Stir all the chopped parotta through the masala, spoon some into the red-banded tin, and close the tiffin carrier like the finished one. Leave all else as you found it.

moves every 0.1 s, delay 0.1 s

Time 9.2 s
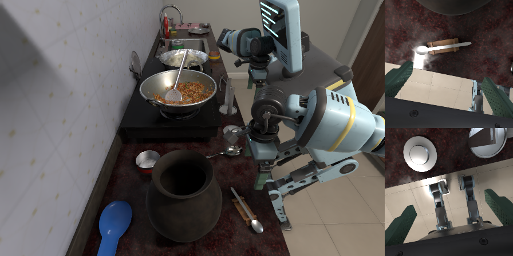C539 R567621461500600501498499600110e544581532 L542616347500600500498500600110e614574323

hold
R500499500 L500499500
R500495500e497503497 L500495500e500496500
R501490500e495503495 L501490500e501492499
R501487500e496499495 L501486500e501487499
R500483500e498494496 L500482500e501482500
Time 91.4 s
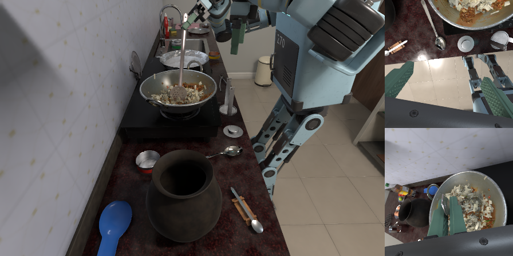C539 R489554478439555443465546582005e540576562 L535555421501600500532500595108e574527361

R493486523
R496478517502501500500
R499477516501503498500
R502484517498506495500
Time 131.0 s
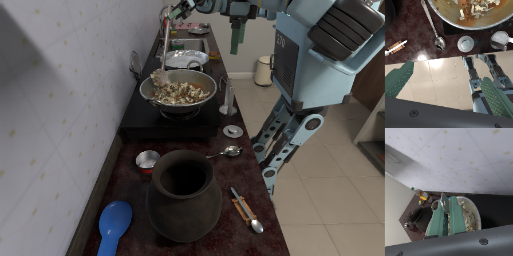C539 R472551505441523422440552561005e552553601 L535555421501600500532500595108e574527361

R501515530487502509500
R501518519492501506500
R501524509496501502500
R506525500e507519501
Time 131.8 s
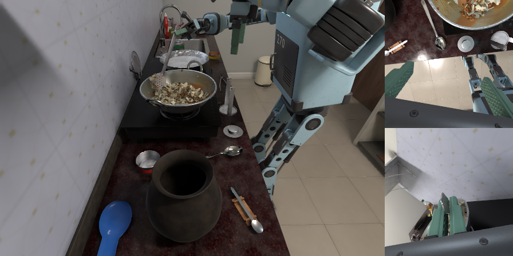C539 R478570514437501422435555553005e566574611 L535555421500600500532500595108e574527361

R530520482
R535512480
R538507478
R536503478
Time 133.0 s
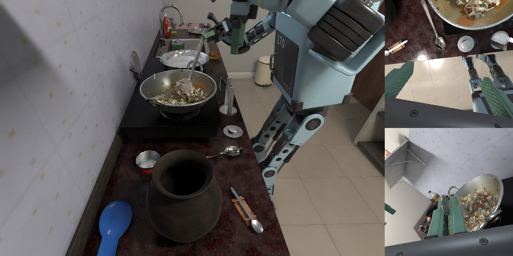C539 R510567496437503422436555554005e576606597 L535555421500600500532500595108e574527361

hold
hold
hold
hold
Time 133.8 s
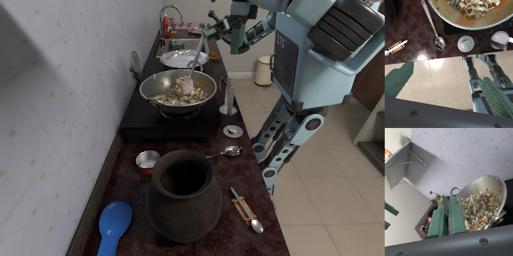C539 R510565496437502422436555553005e575606596 L535555421500600500532500595108e574527361

hold
R496497494501500498500
R490493487503501494500
R482488479504502489500
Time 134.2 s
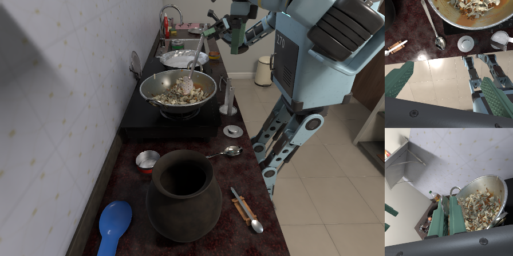C539 R509564494437505422437556554005e573605595 L535555421500600500532500595108e574527361

R476485471505502486500
R472483466507502484500
R471482464507502482500
R472480464507503482500
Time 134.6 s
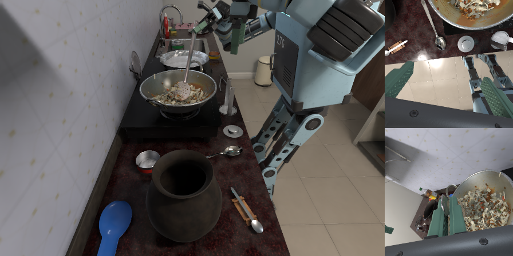C539 R498558481438527426453562562005e554595579 L535555421501600500532500595108e574527361

R473480465507503483500
R472480465507502483500e475453450
R473481466506503483500e482452449
R477485470506503485500e490456456
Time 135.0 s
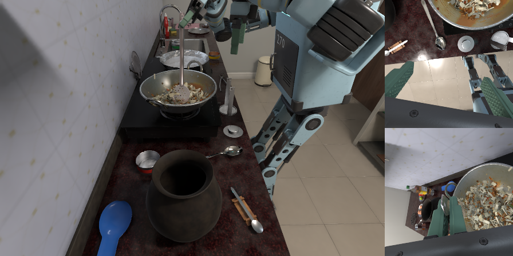C539 R486549465447552433473565572005e539574557 L535555421500600500532500595108e574527361

R481492476505502489500
R488507488502501494500
R494520501500501498500
R495524514
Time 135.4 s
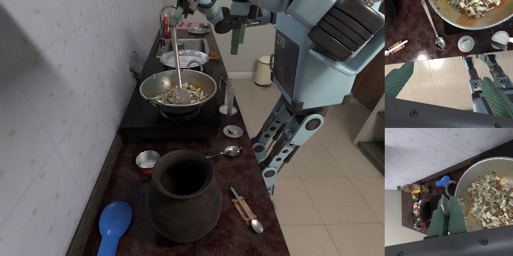C539 R479549456454564438485563576005e536560542 L535555421501600500532500595108e574527361

R495521522
R495518527
R494515532e503516523
R492512538e504513525
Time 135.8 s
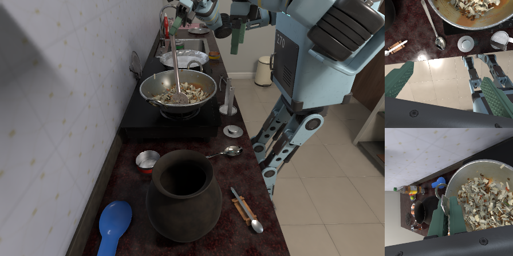C539 R477557466454563437485564575005e537568550 L535555421500600500532500595108e574527361

R491509541e504508527
R492505541e503502526
R492503538e503501523
R493501535e503499520
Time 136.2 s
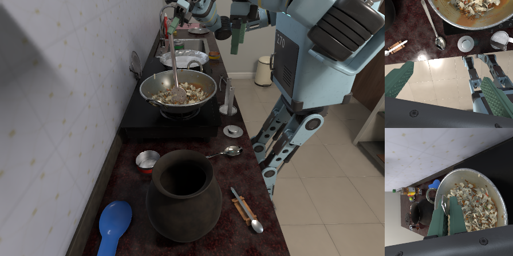C539 R474560483454562436485566574005e539573562 L535555421500600500532500595108e574527361

R494498532
R495489525
R496480519
R499474516503501500500
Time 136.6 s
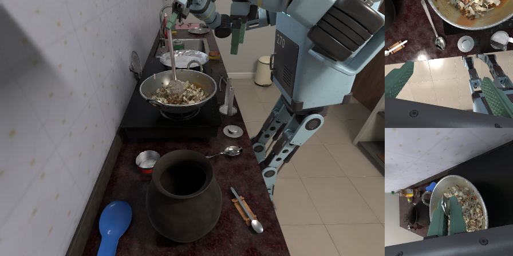C539 R471557496454563437485564575005e541572570 L535555421500600500532500595108e574527361

R503475517501503500500
R512481525499507500500
R521489534499510500500e510507526
R526493539498512500500e513512530
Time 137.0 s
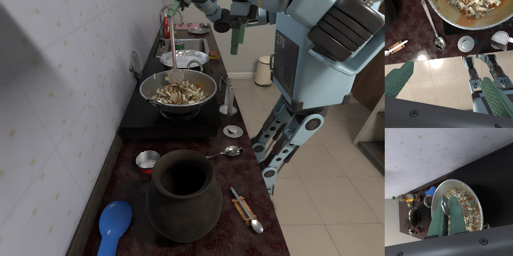C539 R475548505449563442491563577005e540566575 L535555421501600500532500595108e574527361

R527495539498513500500e516511531
R522503531498510500500
R515510519499506500500
R506520505499503499500
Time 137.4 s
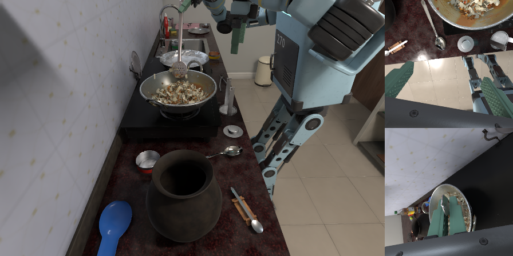C539 R485547521440562449503565576005e547571588 L535554421500600500532500595108e574527361

R500524493
R498522483
R499519475502500500500
R499516468
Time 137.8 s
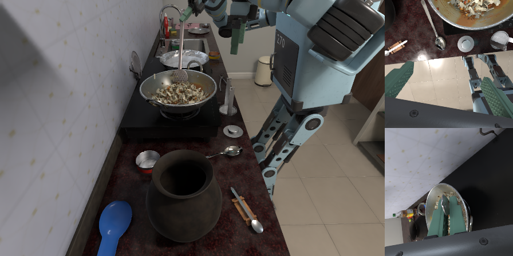C539 R485557516439562450505566575005e550577589 L535555421501600500532500595108e574527361

R498513462e490506474
R497508459e488504470
R497505457
R497503460
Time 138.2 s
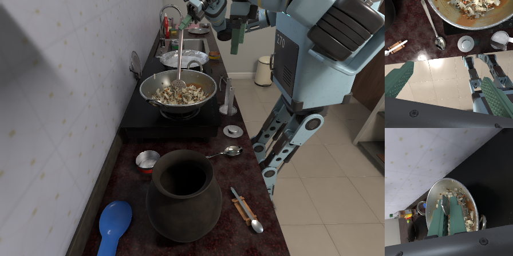C539 R484561500438562452505565576005e545579579 L535555421501600500532500595108e574527361

R498501464
R498497468
R498492472
R498483478e493489478
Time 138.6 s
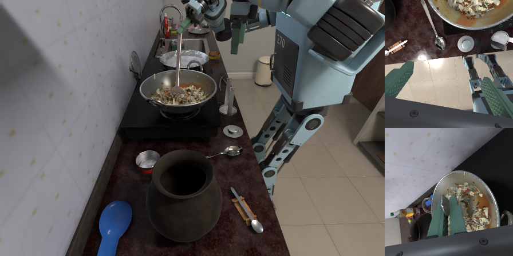C539 R484561485439563452506564576005e541577567 L535555421501600500532500595108e574527361

R499475484
R499474489
R500481493497500500500
R500489496
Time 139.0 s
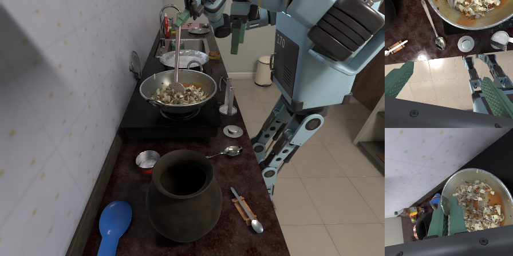C539 R483551479439563451505565576005e538569559 L535555421500600500532500595108e574527361

hold
hold
hold
hold
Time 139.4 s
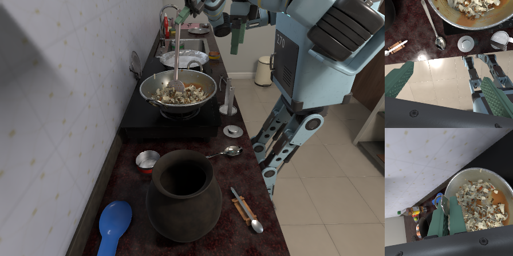C539 R483550478439562450505565575005e537568558 L535555421501600500532500595108e574527361

hold
hold
hold
hold
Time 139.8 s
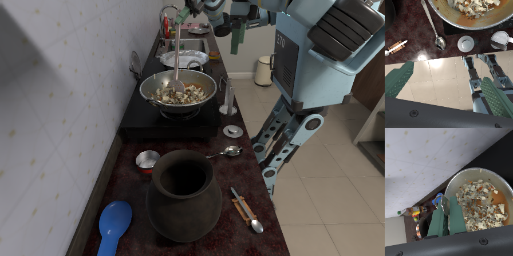C539 R483550478439562450505566575005e537568558 L535555421500600500532500595108e574527361

hold
hold
R497499497499503499500
R495499494499506497500
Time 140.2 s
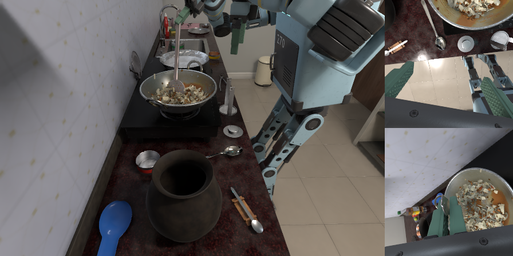C539 R483550478439562451506566575005e537568558 L535555421500600500532500595108e574527361

R492498489499510494500
R488497485498514492500
R486496481498517491500
R485496479498519489500
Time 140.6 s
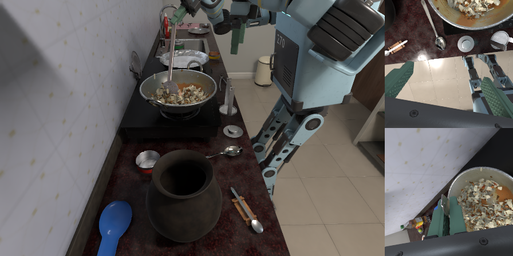C539 R478549473438568461526565571005e536563550 L535555421500600500532500595108e574527361

R487497482498517490500e501471471
R490501486498513493500e502477479
R495510494498508496500e501492494
R500520500e499505507
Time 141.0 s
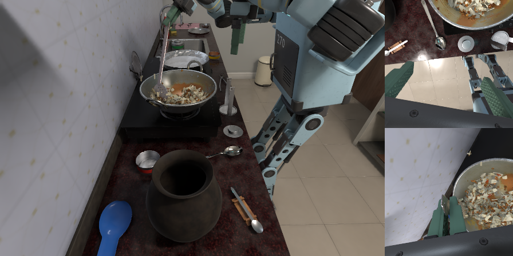C539 R473549465439575474550562560005e537551536 L535555421500600500532500595108e574527361

R506524510500501499500e497515518
R511522516
R514520522
R518516527
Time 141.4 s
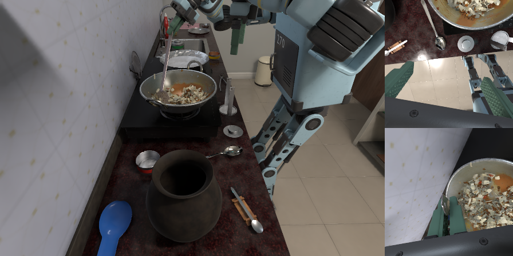C539 R477558470439575473552563558005e536557543 L535555421501600500532500595108e574527361

R521512532502500499500
R523509535e503505538
R523505534e504500537
R522503532e505502530
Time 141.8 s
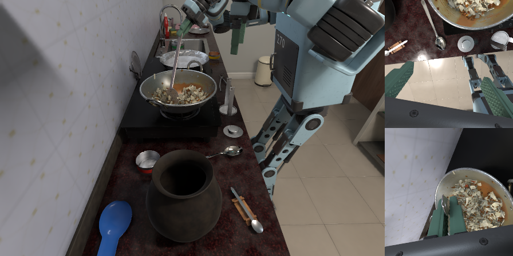C539 R486562484438574473551564557005e537564559 L535555421500600500532500595108e574527361

R520502529e505504525
R518498526e504495526
R514489522e502483522
R511479517e501478514
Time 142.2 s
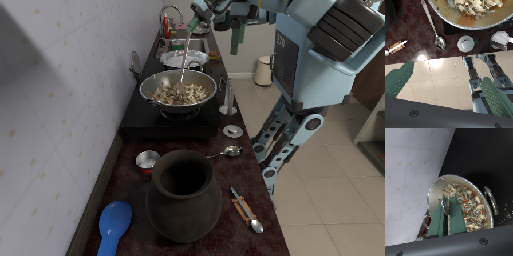C539 R494562496439575473552563558005e539565572 L535555421501600500532500595108e574527361

R511476514500500498500e501474514
R512480514498502497500e504472520
R516492517494505495500e508484525
R521503521489507492500e512502527
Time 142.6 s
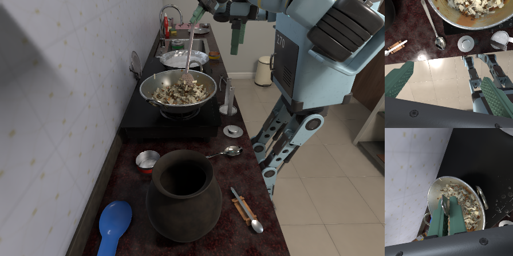C539 R499553503441577474556562556005e540555580 L535555421501600500532500595108e574527361

R526515527486510488500
R530519530484511487500
R529518528485511488500
R525517524487510489500
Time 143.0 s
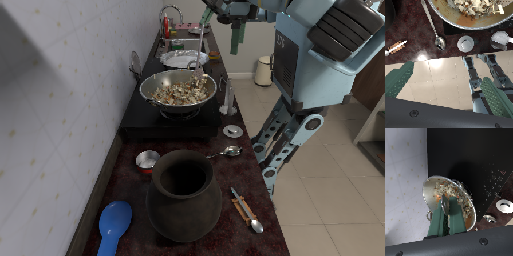C539 R511560515451579464573560533005e547560594 L535555421501600500532500595108e574527361

R518518517490507491500
R511521511494504494500
R501523503497502497500
R493524496500501499500
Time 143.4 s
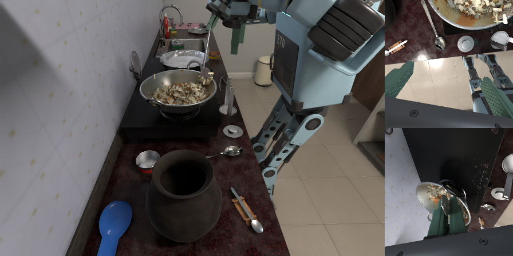C539 R518568521456579458582555517005e557568605 L535555421500600500532500595108e574527361

R485522491
R479520488
R473516484
R468513481
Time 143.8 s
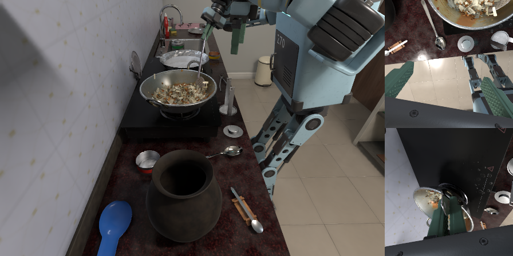C539 R511577517457579457582554517005e557574603 L535555421500600500532500595108e574527361

R464510480
R464505480
R466502480
R469500481
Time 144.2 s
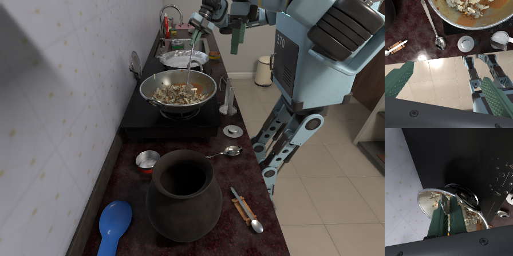C539 R496581508458580458583553518005e550575592 L535555421500600500532500595108e574527361

R472497484
R475492486
R481482489499502502500
R487474492
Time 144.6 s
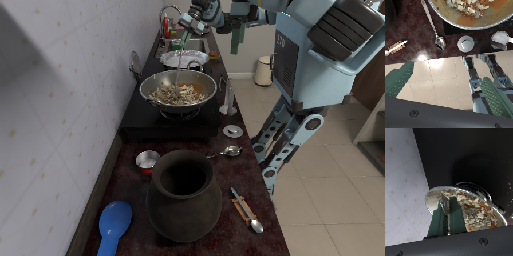C539 R485578501458581459583553519005e544572582 L535555421500600500532500595108e574527361

R491475495
R494481496
R497489498
hold
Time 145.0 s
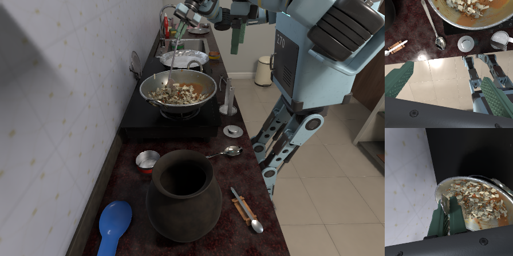C539 R481569499456580459582554517005e541565577 L535555421500600500532500595108e574527361

R500500500
hold
hold
hold
